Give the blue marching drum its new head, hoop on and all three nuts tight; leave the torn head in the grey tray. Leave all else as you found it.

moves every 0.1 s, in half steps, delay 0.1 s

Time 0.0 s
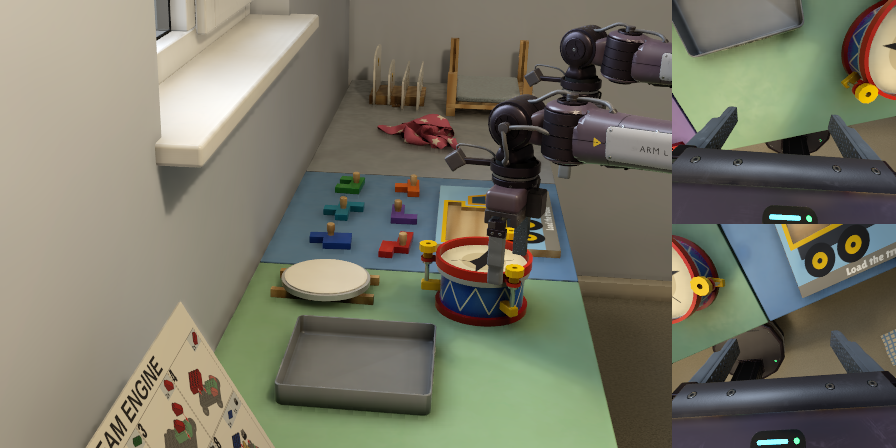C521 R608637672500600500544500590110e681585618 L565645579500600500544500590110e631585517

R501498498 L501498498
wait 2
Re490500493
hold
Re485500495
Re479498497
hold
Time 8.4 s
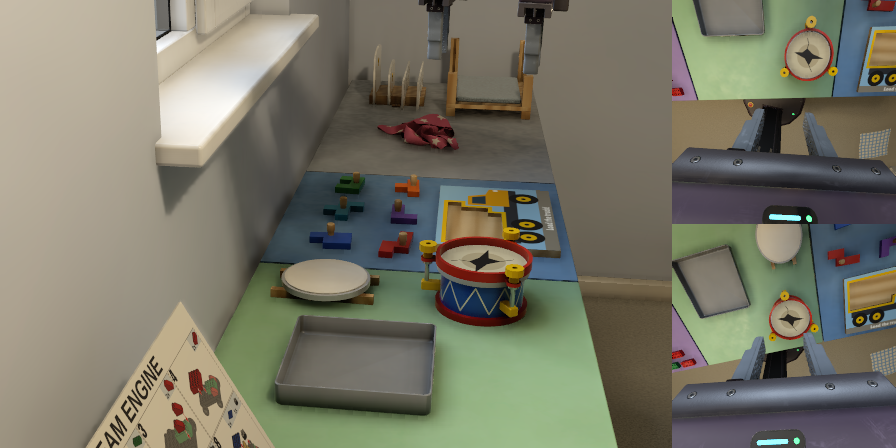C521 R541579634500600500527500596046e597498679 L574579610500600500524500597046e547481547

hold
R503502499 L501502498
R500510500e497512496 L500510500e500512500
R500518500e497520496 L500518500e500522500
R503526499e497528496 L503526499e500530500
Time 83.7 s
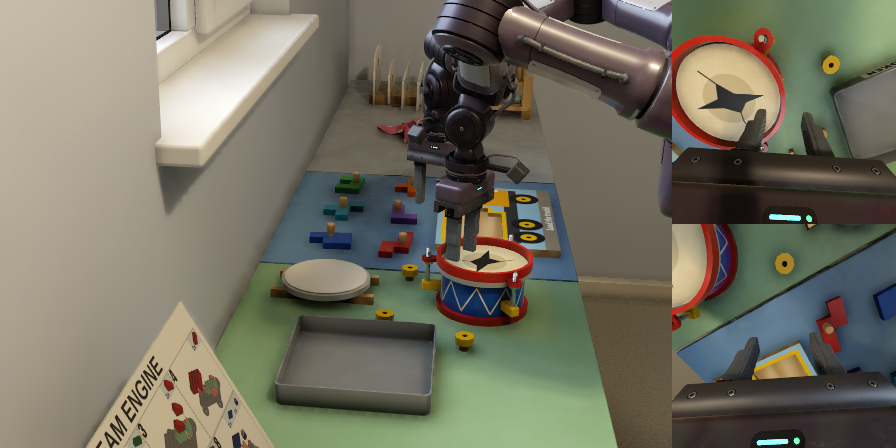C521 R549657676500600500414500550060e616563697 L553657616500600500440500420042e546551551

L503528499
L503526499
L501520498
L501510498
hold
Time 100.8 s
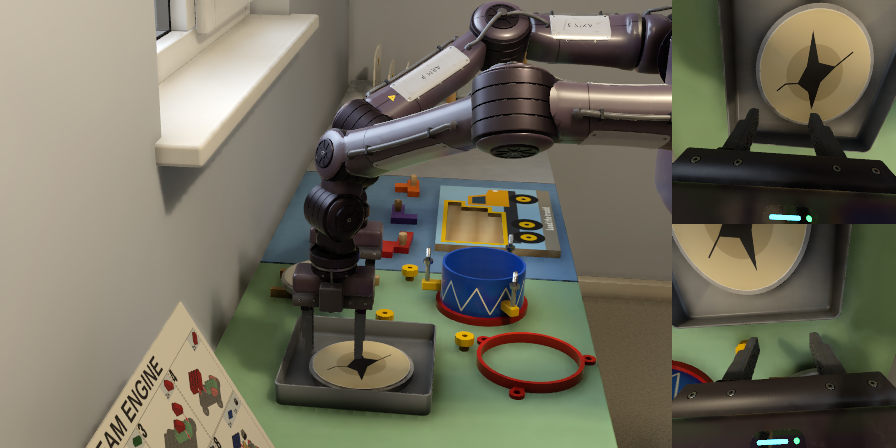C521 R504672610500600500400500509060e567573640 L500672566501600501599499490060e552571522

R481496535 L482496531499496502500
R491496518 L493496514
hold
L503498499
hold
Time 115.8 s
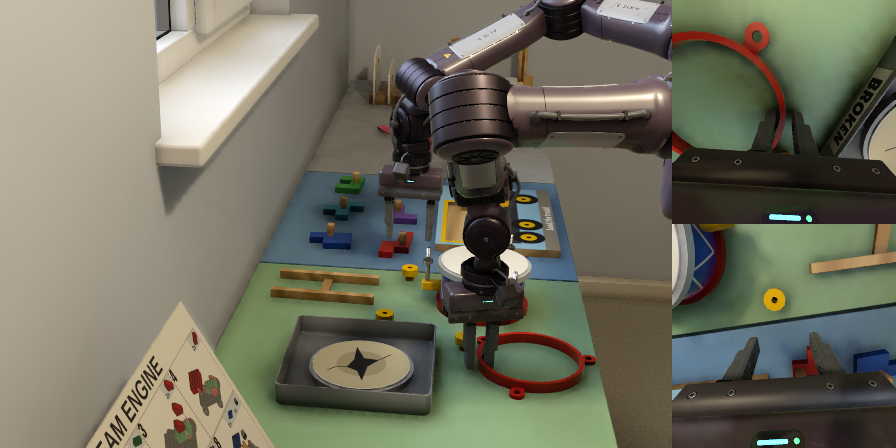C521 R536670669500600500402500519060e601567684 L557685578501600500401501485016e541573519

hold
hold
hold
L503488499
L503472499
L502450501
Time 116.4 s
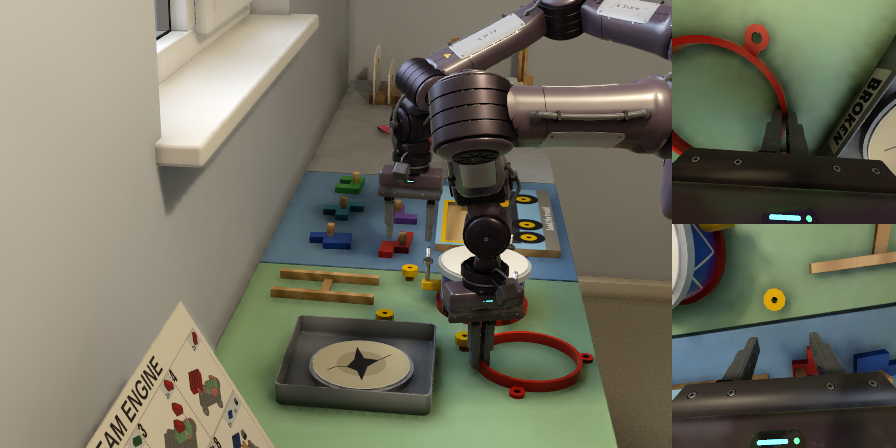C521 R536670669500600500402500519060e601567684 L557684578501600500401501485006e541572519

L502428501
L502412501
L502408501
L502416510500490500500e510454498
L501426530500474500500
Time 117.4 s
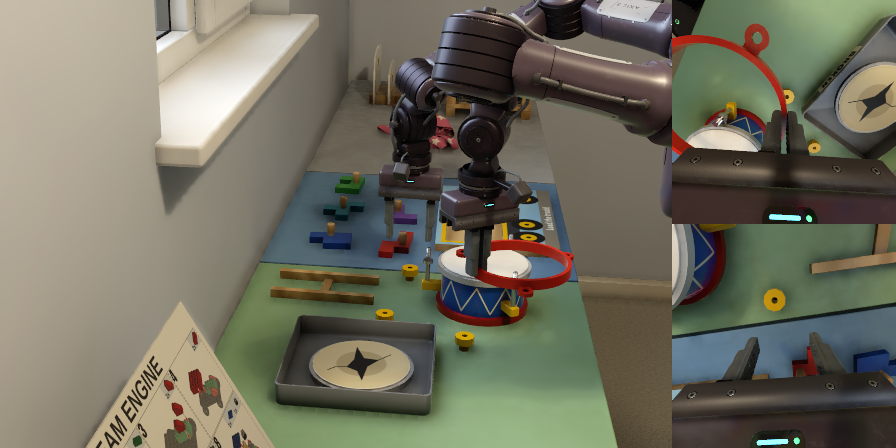C521 R536670669500600500402500519060e601567684 L555653594501600499411500454006e542557527

L495500587502460501500
L495504573502460501500
L496512554500460500500
L498512530500468500500
L501504512
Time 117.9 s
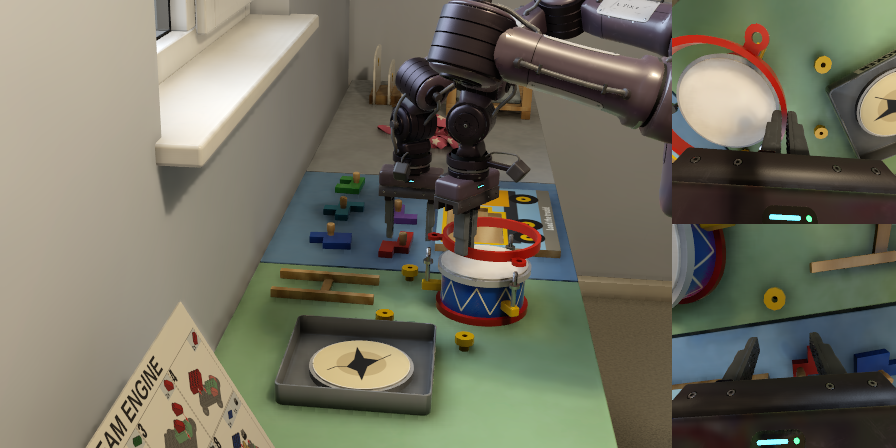C521 R536670669500600500402500519060e601567684 L553655615501600499435500424006e544558548

hold
L502498496502500501500
hold
hold
hold
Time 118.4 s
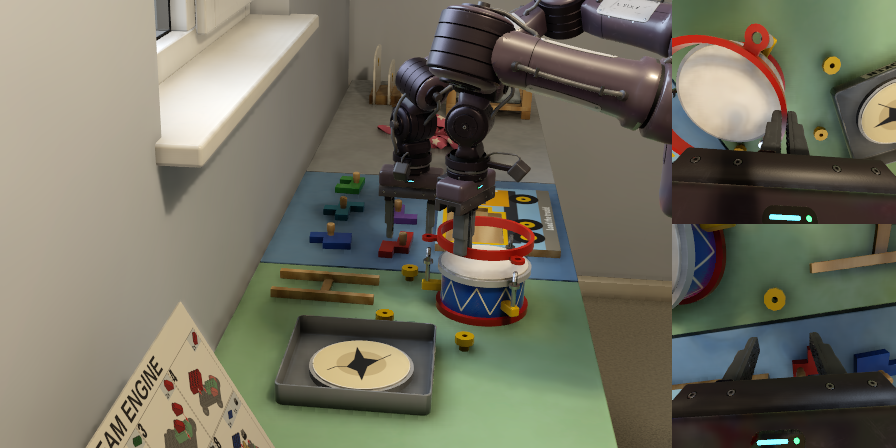C521 R536670669500600500402500519060e601567684 L553656617500600500440500420006e544559549

hold
L502498496
hold
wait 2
L501510498500504500500
L499520497500506500500
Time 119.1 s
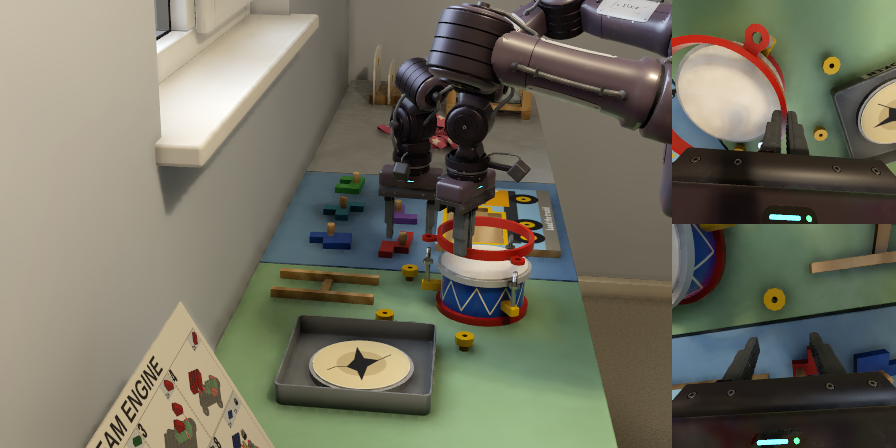C521 R536670669500600500402500519060e601567684 L553656617500600500439500421006e544559549

L501524498
L501520498500502500500
hold
hold
hold
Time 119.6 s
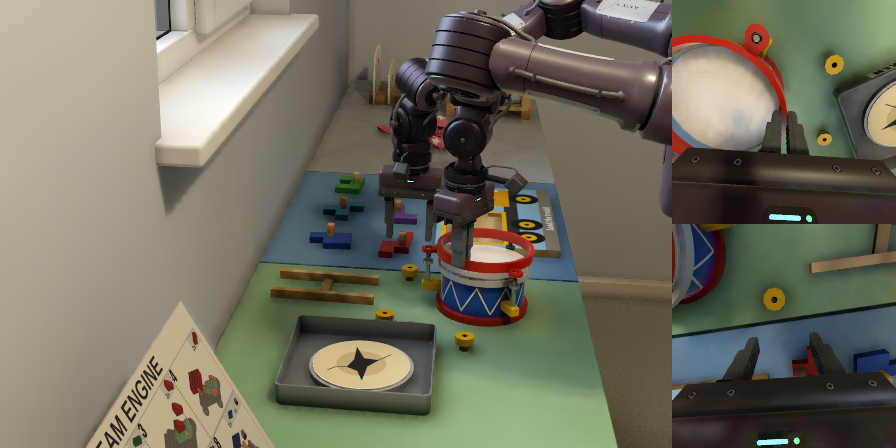C521 R536670669500600500402500519060e601567684 L553661617500600499437500422006e543561550

hold
L501508498
L501518498
L503520499
L503516499
L502508496
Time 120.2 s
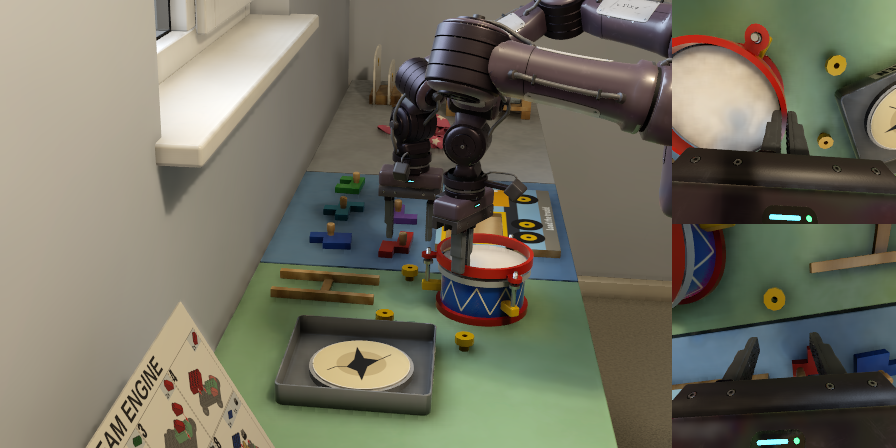C521 R536670669500600500402500519060e601567684 L553664617501600500437500422006e543563550

hold
hold
hold
R503498499500500500488 L503498499500500500540
L503498499500500500540
L501500498500500500540
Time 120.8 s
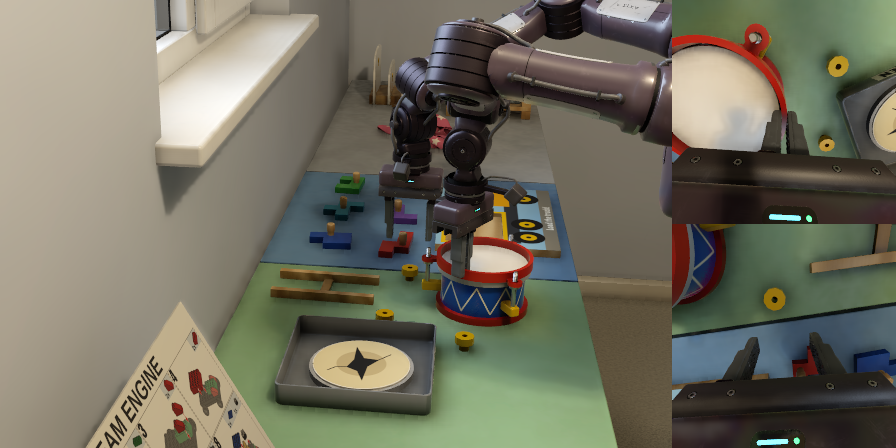C521 R536670669500600500402500519060e601567684 L553665617501600500437500422006e543564550

R501498498 L501500498500500500540
L501498498500500500540
L501498498500500500530
hold
hold
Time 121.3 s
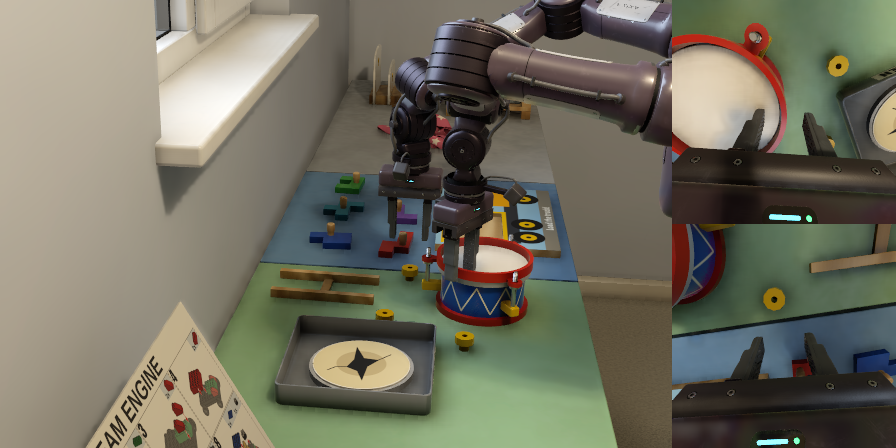C521 R536670669500600500402500519048e601567684 L553665617501600500437500422046e543564551

R504500493 L501490498
R503500486 L499472497
R502502479 L478464494502502501500
R503502477 L444470490502508501500
R500504478 L421492488500512500500
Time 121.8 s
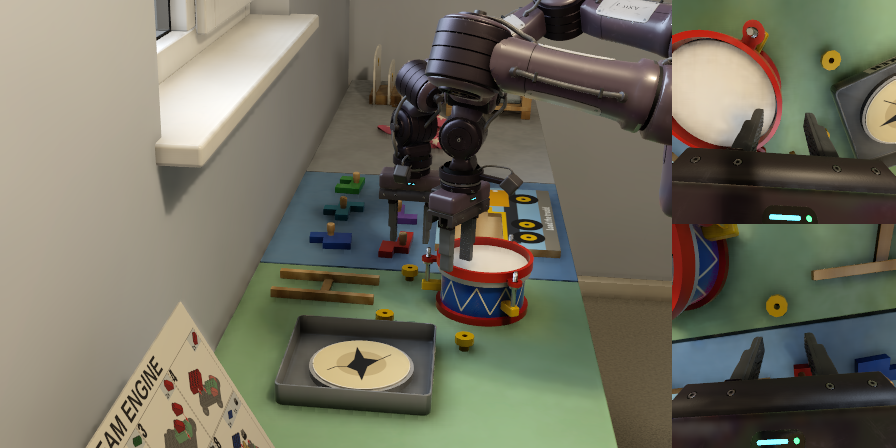C521 R536671666500600500402500519048e601567683 L549660616500600500436500423048e543561549

R499504479 L413520486500514500500e500502500
R502504479 L418542486500512500500
R503502479 L426552488500512500500
R503502479 L442550491500514500500
R503504477 L459540493502514501500
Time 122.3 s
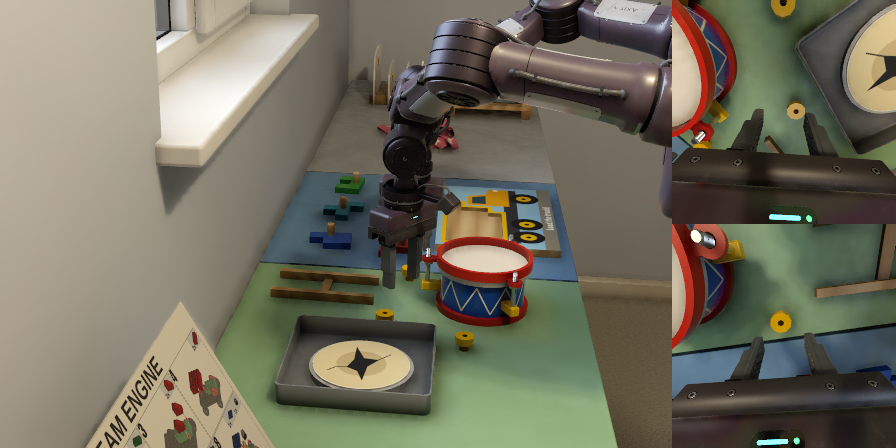C521 R536672660500600500402500519048e599568681 L526670613501600499426501432048e543565549

R503502481 L476524495501510503500
hold
L500498500
hold
hold
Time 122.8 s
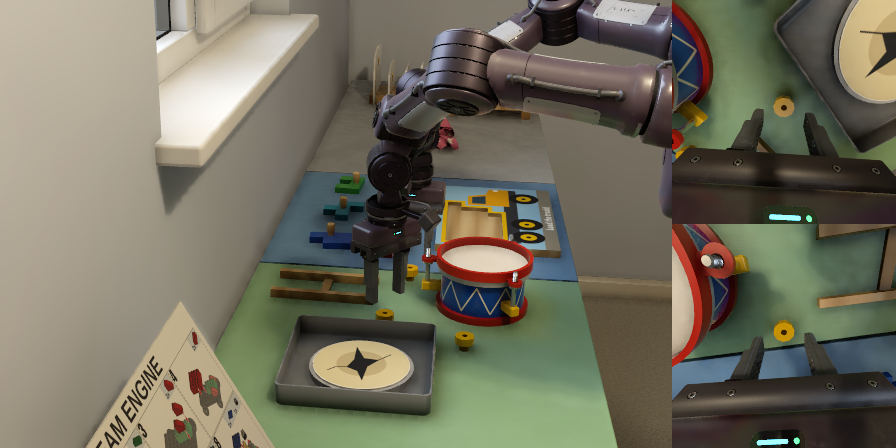C521 R536673658500600500402500519048e598569681 L522673612500600500423500436048e543566550

hold
R503512499 L501512498
R503526499 L501526498
R503534499 L501534498
R502534501 L503532499
R502528501 L503528499
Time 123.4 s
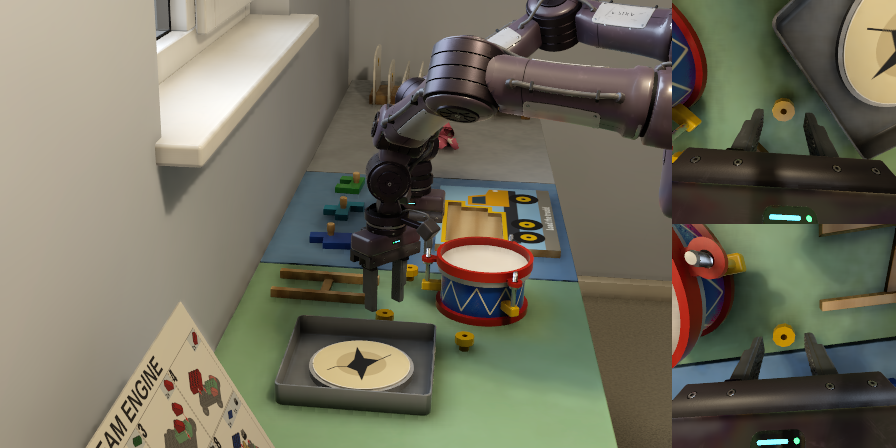C521 R536678658500600500402500519048e598572680 L522678612500600500423500436048e543570551

R503522499 L504522497
R503510499 L502510496
L501502498
hold
hold
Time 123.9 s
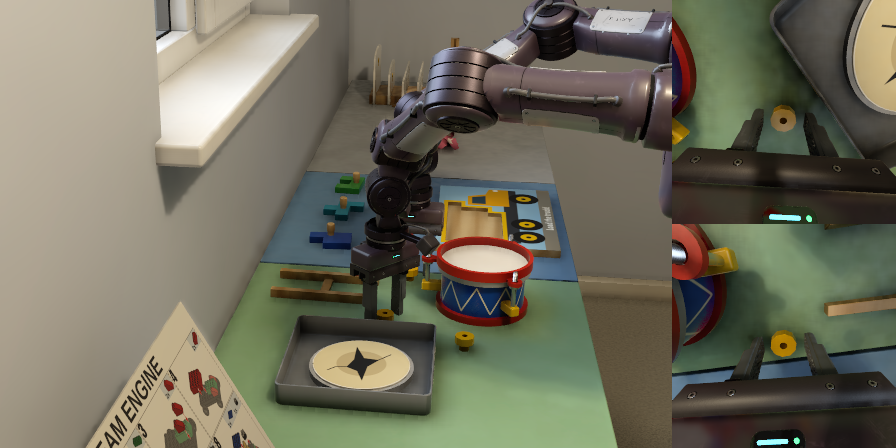C521 R536683658500600500402500519048e597575679 L522683612500600500423500436048e543573552

R503498499500500500460 L503498499500500500460
R503500499500500500460 L503498499500500500460
R503500499500500500460 L501498498500500500460
R503498499
R503498499500500500464 L503498499500500500460
L503498499500500500469
hold
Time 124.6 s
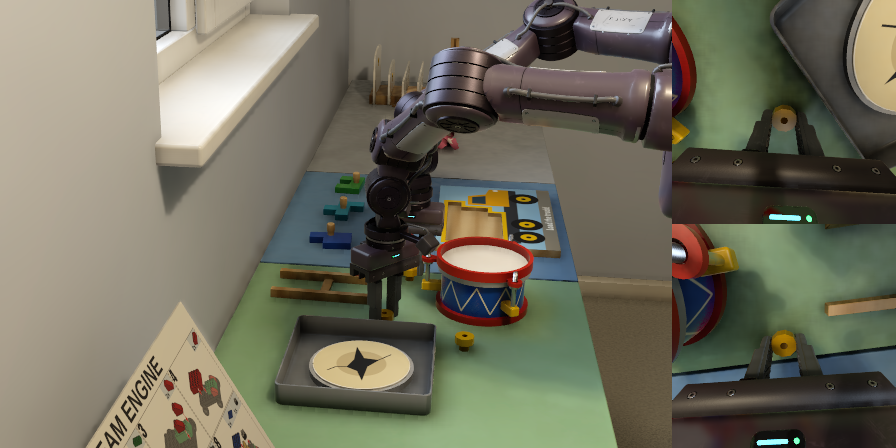C521 R536683658500600500402500519027e597575679 L522683612500600500423500436027e543573552

hold
R503494499 L503496499
R504480497 L503482499
R508464497500492500500 L503464499500494500500
R520448496500456500500e509454509 L509452504500462500500
R535438493500418500500e516436512 L516448512500430500500
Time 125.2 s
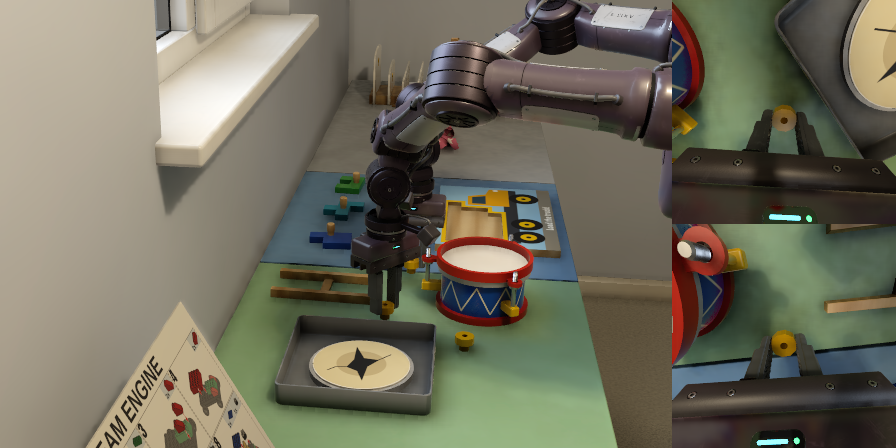C521 R537678658500600500401500513027e598573680 L522678613500600500427500431027e543571551

R545436491500400500500 L521450521500416500500
R549440491500396500500e531450522 L525454526500414500500
R552442490500396500500 L528458529500414500500e504502515
R556446490500396500500e536460522 L531460531500414500500e508486524
R559450489500396500500e539470524 L531460533500412500500e512480530
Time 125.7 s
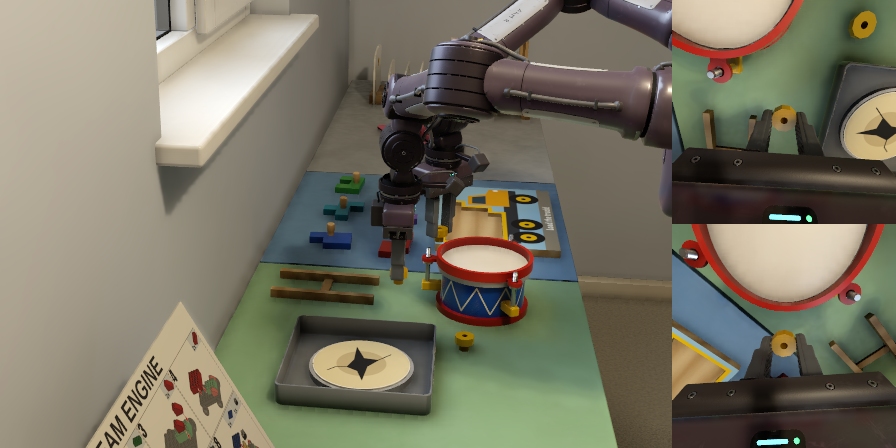C521 R549661656499600500432500427027e606556686 L528665620501600501498501400027e543570551

R564456487501396498500e538470519 L531462531500412500500e514478531
R567462486501396498500e539468517 L529460532500414500500e513472533
R570470485499396497500e540482522 L530460530500414500500e515470534
R571474486498396499500 L529462532500412500500e519470534
R570478485500396500500 L529462532500412500500e522468533
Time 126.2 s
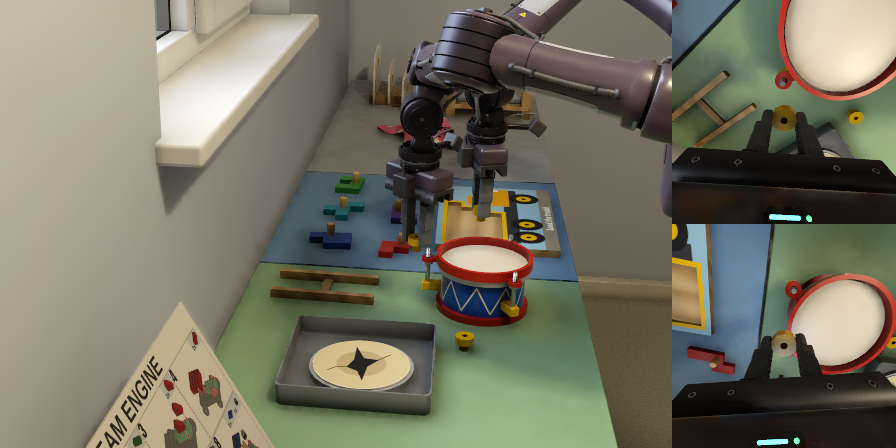C521 R567651653500600500524500403027e618547693 L536655629500600500572500430027e546562558

R560484487500396500500e531498518 L527466527500412500500e518476527
R545488491501404498500e522508515 L523472520500418500500e515482523
R523494494501440498500 L513484511501450498500e511488514
L504494502501482498500
R500498496500496500500
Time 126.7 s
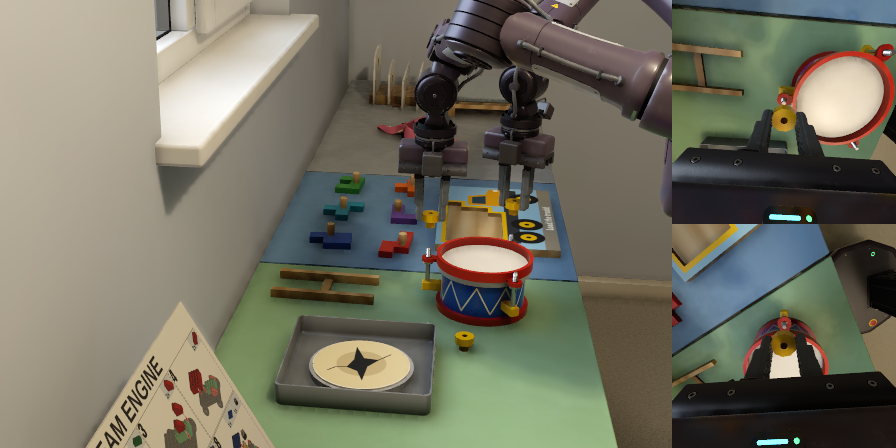C521 R579648651500600500584500446027e627545697 L542648635500600500599500487027e550555564

hold
R501498498
hold
hold
hold
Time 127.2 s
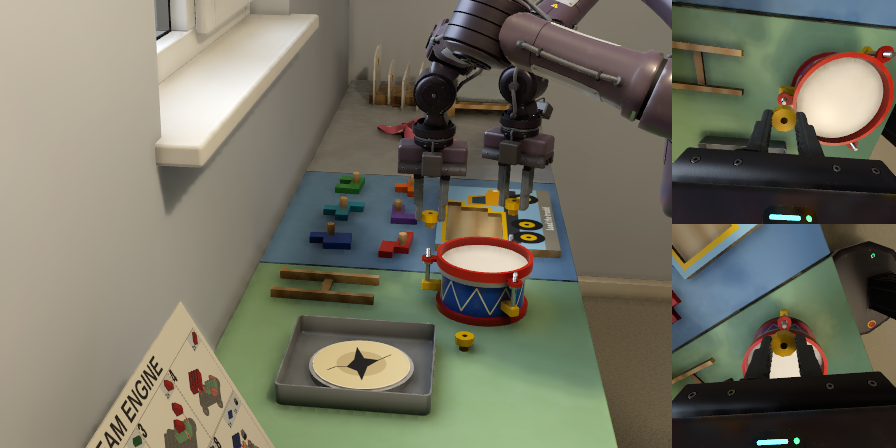C521 R579648651500600500585500447027e627545697 L542648635500600500599500487027e550555564

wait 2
R502512496 L501512494
R500526496 L502526492
R500534496 L501534494
R502534496 L500534496501500503500
R502526496 L502528496
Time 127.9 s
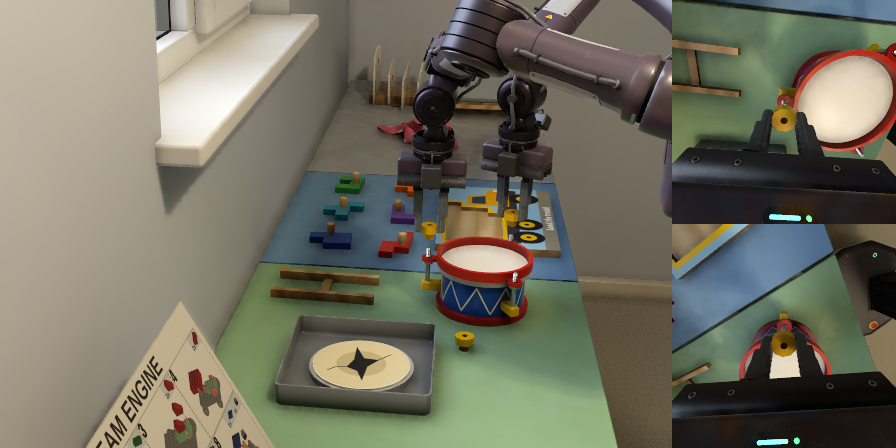C521 R579654650500600500584500447027e624548697 L541654634500600500599500487027e550558564

R501516498500494500500 L503516499500494500500
R501508498500458500500e496516504 L503508499500458500500
R502504496500420500500e495512502 L502504496500418500500
R504502497500402500500 L500502496500402500500e496516498
R501500498500400500500 L502502496500400500500e499510502
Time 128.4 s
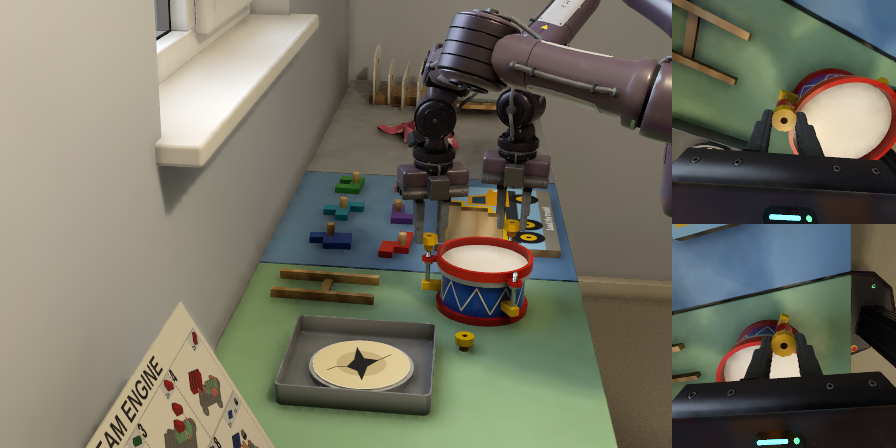C521 R579658650500600499600500494027e622550697 L542658634500600500593500537027e548564564

R501500498500398500500 L502502496500398500500
R501502498500406500500 L502502496500406500500
R504502497500442500500 L502502496500442500500
R501500498500480500500
R503498499
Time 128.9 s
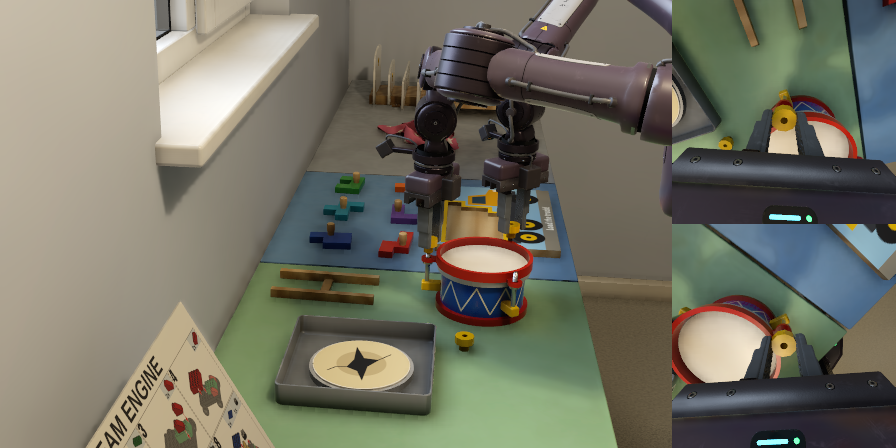C521 R579658650500600500584500555027e622548695 L542659634500600500552500585027e548568564

hold
R502498496
hold
R502502496 L502502496500498500500
R501510498 L502508496e505500509
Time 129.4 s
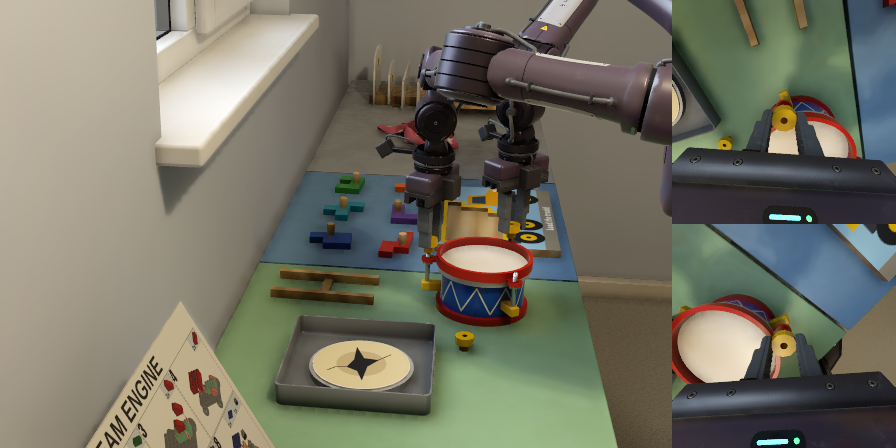C521 R579659650500600499584500555027e621548695 L542659634500600500552500585027e547568564

R501510498500524500500 L501510498501524503500
R502504496500566500500 L501506498502570501500
R502500496500594500500e505538518 L502502496499600502500
R501500498500604500500 L502502496499608502500
R500500500500606500500 L501502498500610500500e512472512
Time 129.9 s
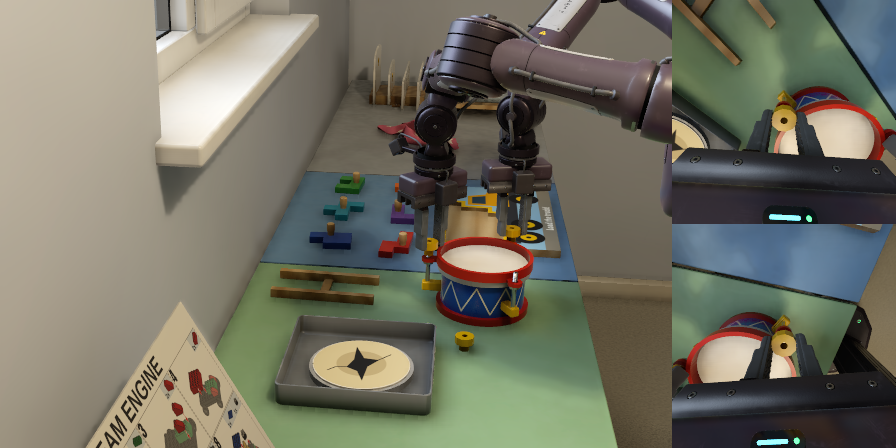C521 R579660650500600499600500506027e622553697 L542660634500600501589500547027e548565564

R501500498500606500500 L502502496499610502500
R501500498500608500500 L502502496499610502500
R501500498500608500500e500514504 L501502498500610500500e514472516
R501500498500606500500 L504502497500610500500
R501500498500606500500e499508502 L504502497499610502500
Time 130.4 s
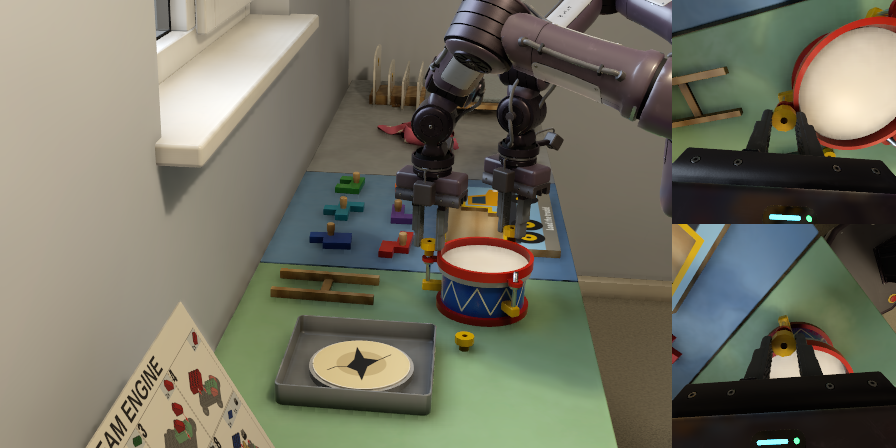C521 R579660650500600500558500419027e623559700 L542660634500600501586500448027e551557567

R501500498500606500500 L504502497500610500500
R501500498500606500500e497508501 L504502497500610500500e509494509
R501500498500606500500 L504502496500610500500e498510504
R501500498500606500500 L504502496500610500500e499506502
R501500498500606500500 L504502497500608500500e502504505
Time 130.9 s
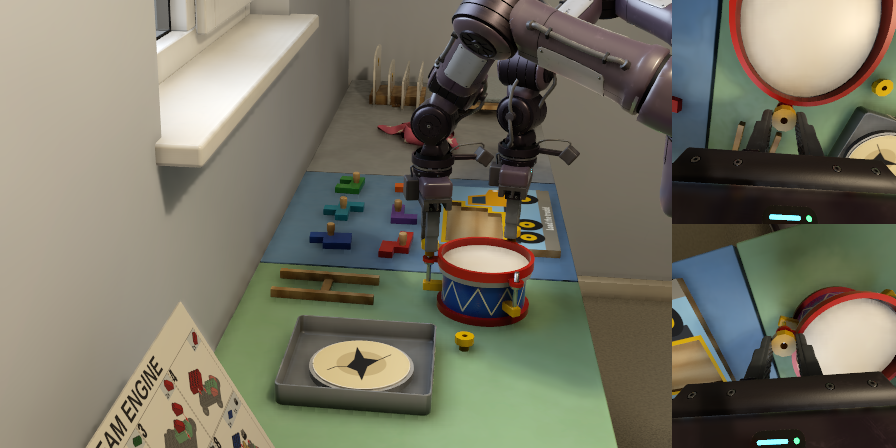C521 R579660651500600500463500407027e623561701 L542660634500600500499500400027e554552569

R501500498500606500500 L504502497500608500500e502504505
R501500498500608500500 L504502496500610500500e498510504
R502500496500606500500 L503502495500610500500e499506502
R500500496500606500500e496508500 L502502496500608500500e504502506
R500500496500606500500 L502502496500608500500e502504505
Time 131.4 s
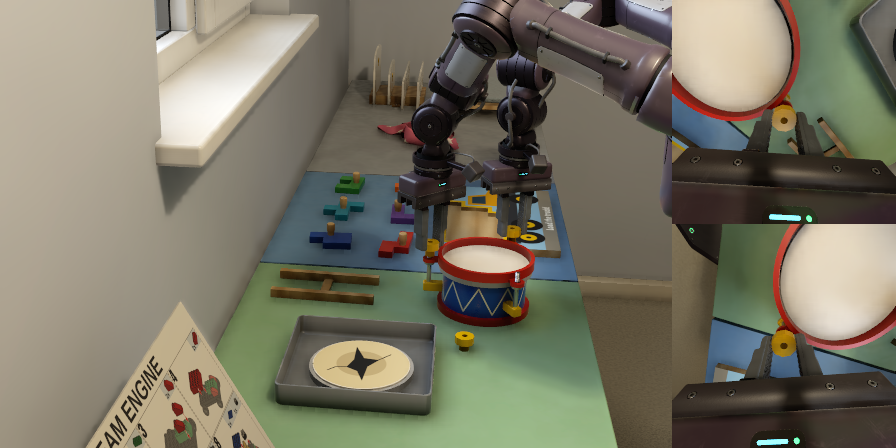C521 R579660651500600500402500482027e624565702 L542660634500600500414500449027e554552569

R499500497500606500500e495498497 L500502496500610500500e500508504
R499500497500606500500e496488496 L500502496500610500500e498508504
R499500497500606500500 L500502496500608500500e500506504
R501500498500606500500 L500502496500608500500e500506504
R501500498500608500500 L500502496500610500500e502504505
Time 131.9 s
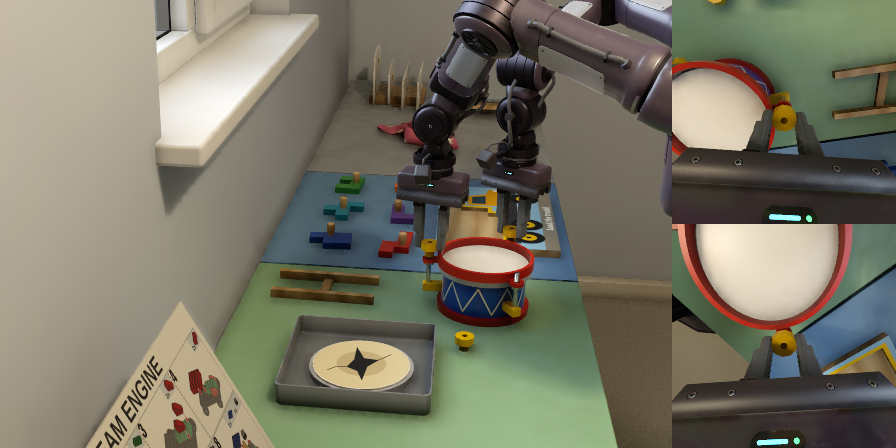C521 R579660650500600500432500573027e624564701 L542660634500600500412500548027e554552569

R501500498500608500500e497494496 L499502497500610500500e502504505
R501500498500606500500 L499502497500608500500
R501500498500606500500e500502500 L499502497500608500500
R501500498500582500500 L499502497499586502500
R501500498500540500500 L499502497499542502500
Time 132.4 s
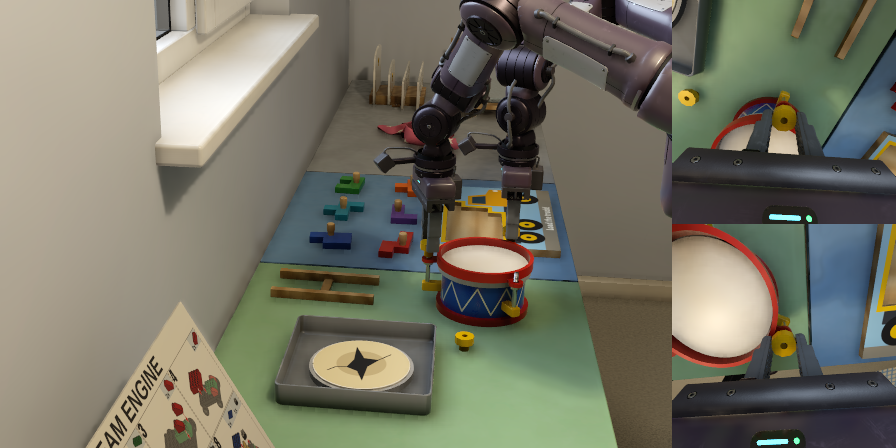C521 R579661650500600500523500597027e624565702 L542660634500600500494500600027e556549570

hold
hold
R501500498500498500512 L499502497500498500512
hold
R503500499500500500500
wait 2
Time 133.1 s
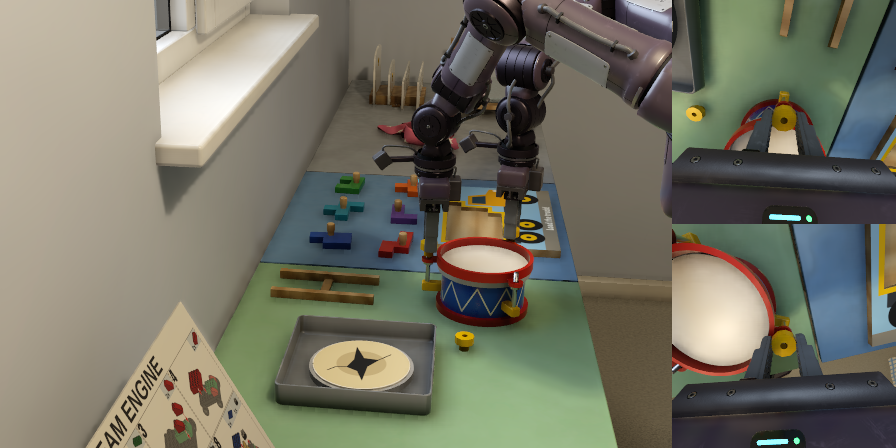C521 R579661650500600500532500595027e624566702 L542660634500600500504500600029e557548571

hold
hold
hold
R499498497500492500500 L501498498500494500500
R499498497500456500500 L501498498500464500500
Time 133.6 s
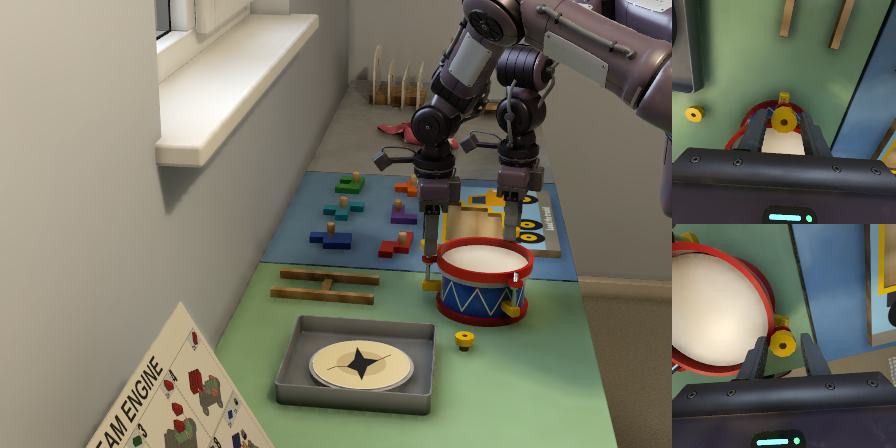C521 R579661651500600500532500595039e624566702 L542661634500600500503500600039e557548571

R502498496500418500500 L502498496500430500500
R502498496500400500500e494486495 L502500496500414500500
R501498498500396500500 L501500498500412500500
R501498498500396500500 L502500496500412500500
R501498498502394501500e494484495 L502498496500412500500
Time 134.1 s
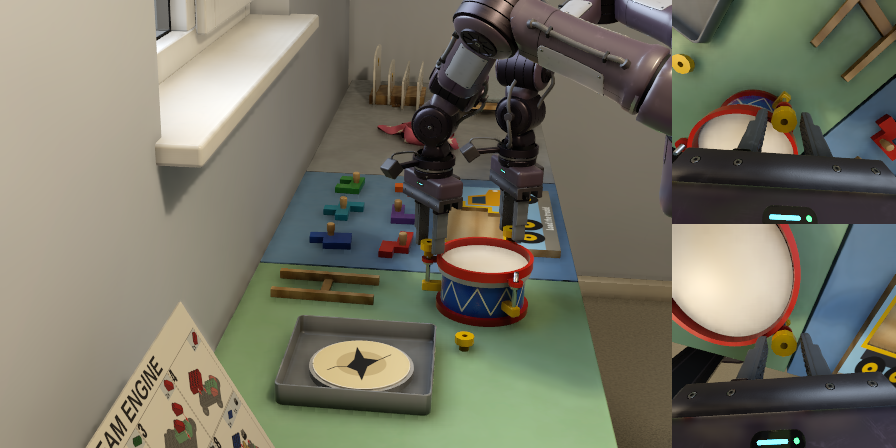C521 R579661650501600500462501593039e624563701 L542661634500600499446501584039e554553569

R501498498502394501500 L501498498500412500500
R501500498500396500500 L501498498499412502500
R501500498500396500500e495484493 L502500496499412502500
R501498498500396500500 L504500497500412500500
R502498496500396500500 L502498496502412501500
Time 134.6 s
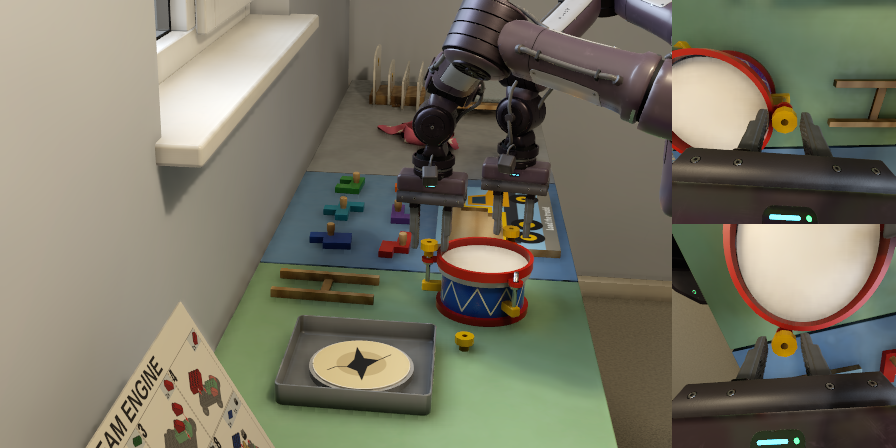C521 R579661651500600500402500519039e623559700 L542661634500600499401500516039e550560567

R502498496500396500500e496482494 L501498498502412501500
R499498497500396500500 L501500498500412500500
R501498498500396500500 L501498498500412500500e499512502
R501498498500396500500 L502498496500412500500
R502498496500396500500 L502498496500414500500e501502503
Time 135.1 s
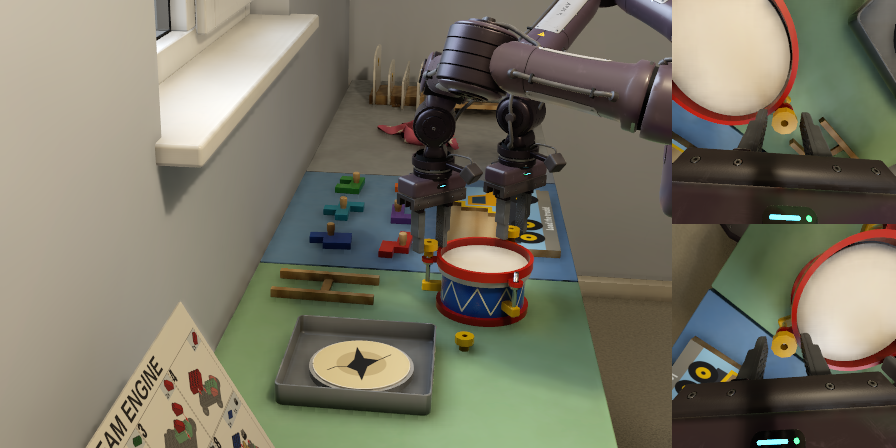C521 R579661651500600500430500429039e622554698 L542661634501600500422501437039e548566565

R502500496500396500500e498500499 L502500496500414500500e502500505
R501498498500394500500 L503498499500412500500e504498506
R503498499500396500500 L501498498500412500500
R501498498500396500500e501508503 L501498498500412500500e498502504
R502500496500396500500 L502500496500412500500
